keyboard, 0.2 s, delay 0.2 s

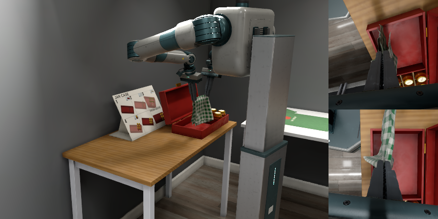R 280 443 1988, -19 96 -22, -75 0 66, 2. L 186 443 1879, 19 96 21, -75 0 67, 3. Base. Camera 700, 0 26 96, 100 -1 0

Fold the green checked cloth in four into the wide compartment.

R> d17 f1 w8 q2 x2 L> d21 f1 w5 q2 x1
